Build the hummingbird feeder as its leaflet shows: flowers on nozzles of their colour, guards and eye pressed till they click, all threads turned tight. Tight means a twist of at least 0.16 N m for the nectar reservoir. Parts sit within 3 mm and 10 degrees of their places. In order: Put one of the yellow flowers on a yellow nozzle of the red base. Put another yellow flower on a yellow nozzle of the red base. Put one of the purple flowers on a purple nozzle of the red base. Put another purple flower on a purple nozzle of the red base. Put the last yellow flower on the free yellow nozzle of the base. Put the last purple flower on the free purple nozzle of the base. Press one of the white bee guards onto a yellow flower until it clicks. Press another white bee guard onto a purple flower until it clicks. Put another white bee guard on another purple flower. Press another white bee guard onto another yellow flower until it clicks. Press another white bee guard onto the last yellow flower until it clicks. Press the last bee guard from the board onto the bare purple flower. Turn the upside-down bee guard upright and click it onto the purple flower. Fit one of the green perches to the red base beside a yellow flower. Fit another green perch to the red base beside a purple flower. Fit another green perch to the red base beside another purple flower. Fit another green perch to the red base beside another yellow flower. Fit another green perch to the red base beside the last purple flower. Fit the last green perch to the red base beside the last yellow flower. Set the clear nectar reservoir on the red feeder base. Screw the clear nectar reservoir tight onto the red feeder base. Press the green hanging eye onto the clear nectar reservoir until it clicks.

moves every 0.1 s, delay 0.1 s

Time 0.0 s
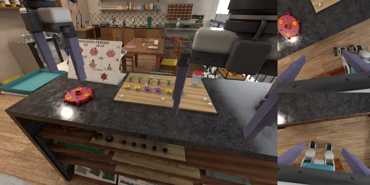C534 R538551295500600500589500455128e593495244 L443544338500600500589500455128e395492282 E528534

hold
B500500503
B500500511
B500500523
L499500500 B500500534
R499500500 B500500544
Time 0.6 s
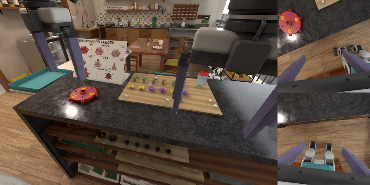C534 R538551295500600500589500455128e593495243 L443544338500600500589500455128e396492284 E528534

L499500500 B500500553
R499500500 L499500499 B500500562
B500500568
L499500500 B500500572
L499500500 B500500575
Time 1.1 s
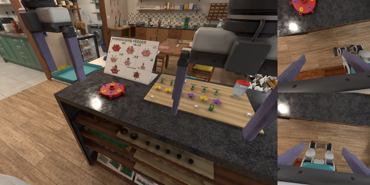C534 R538551295500600500589500455128e594495242 L443544337500600500589500455128e397493285 E528534

R500500501 B500500577
B500500577
B500500575
B500500572
B500500566
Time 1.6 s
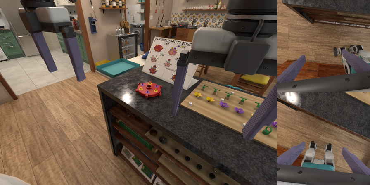C534 R538551295500600500589500455128e593495242 L443544337500600500589500455128e396493285 E528534

B500500559
L501500500 B500500551
R501500499 B500500542
B500500532
L501500500 B500500521
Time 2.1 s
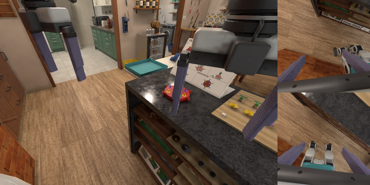C534 R538551295500600500589500455128e593495243 L443544337500600500589500455128e395493283 E528534

B500500509
R501500500 L501500501 B505500504
B516500508
B530500515
B542501521
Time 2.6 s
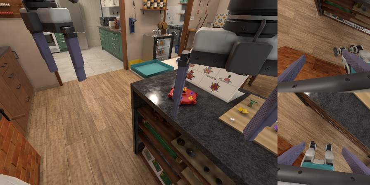C534 R538550295500600500589500455128e593495243 L443543338500600501589500455128e395493282 E528534

B551501526
B558502530
L500500500 B561502532
B561502531
B558501530
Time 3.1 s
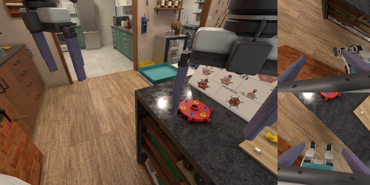C534 R538551295500600500589500455128e592495240 L443544338500600500589500455128e394492280 E528534

B553501527
B545501523
B534501518
B521501511
B508500504
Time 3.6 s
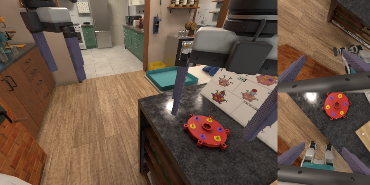C535 R538551295500600500589500455128e592495242 L443544337500600500589500455128e394492281 E528534

hold
L500499498
hold
hold
hold
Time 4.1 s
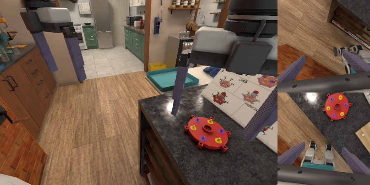C534 R538551295500600500589500455128e593495244 L443544338500600500589500455128e395492282 E528534

hold
E498500
E484500
E458500
E425500
E394500
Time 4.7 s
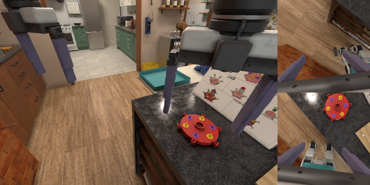C534 R531551298500600500593500464128e591495254 L432544331500600500593500464128e390492271 E522534

E371500
E357500
E355500
E365500
E386500
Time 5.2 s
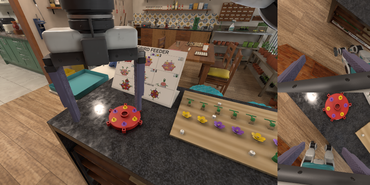C534 R478551300500600500594500534128e552495306 L382544260500600500594500534128e389492187 E481534

E417500
E452500
hold
hold
hold
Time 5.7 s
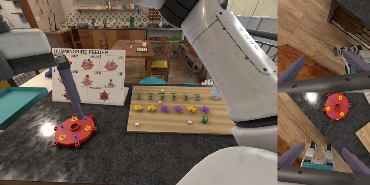C534 R454551287500600500576500565128e522495318 L379544215500600500576500565128e411492150 E460534

hold
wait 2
R500498500
R500496500
R502496503
R505498508500500500460
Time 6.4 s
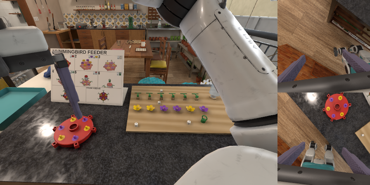C534 R454549287500600500576500565128e521495318 L379544215500600500576500566128e412492149 E460534

R512499521500501500460
R520500535500501500460
R527500546500502500500e534509519
R531500551e538510518
R532502552500502500460e537512516
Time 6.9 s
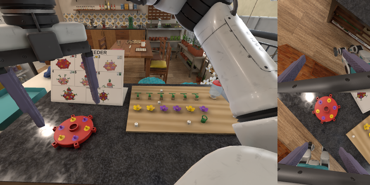C534 R464549304499600500577501564096e532498325 L379544215500600500576500566128e412492149 E460534

R532506553500502499463e535514514
R531514554501502499500
R531523553501502499500
R532536553501502500500
R532545553501502500500e533528509
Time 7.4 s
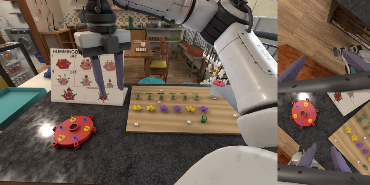C534 R481557334500600499579501561051e552508334 L379544215500600500576500566128e412492149 E460534

R531552553500502499500e530527506
R530555552501502500500
R526553545501502500500
R521547536
R512535522501501500500
